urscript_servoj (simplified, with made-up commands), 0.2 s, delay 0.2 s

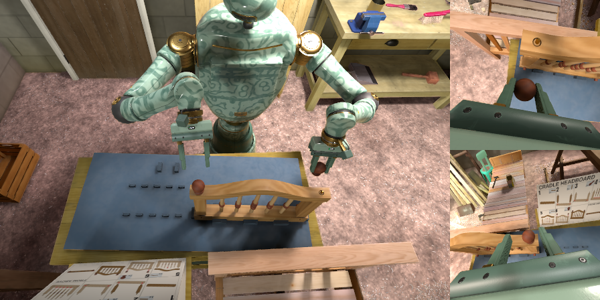R joints 81 41 -46 120 97 -128 100, 535 -197 433, 74 5 -67, 7 -100 0, 56. L joints 72 44 -49 112 112 -130 92, 511 227 305, 36 -5 -93, -15 -99 0, 38. Torso joints 367. Base. Camera 859 -162 1064, -50 7 -86, 7 100 4
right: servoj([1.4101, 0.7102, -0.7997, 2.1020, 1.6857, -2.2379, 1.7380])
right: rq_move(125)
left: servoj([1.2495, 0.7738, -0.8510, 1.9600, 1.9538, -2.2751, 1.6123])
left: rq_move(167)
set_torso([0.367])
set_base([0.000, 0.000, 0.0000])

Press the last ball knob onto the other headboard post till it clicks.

right: servoj([1.4088, 0.7103, -0.7986, 2.1015, 1.6849, -2.2364, 1.7360])
left: servoj([1.4620, 0.6033, -0.9011, 1.6240, 1.9809, -2.3404, 1.5680])
left: rq_move(255)
set_base([0.000, 0.000, -0.0002])
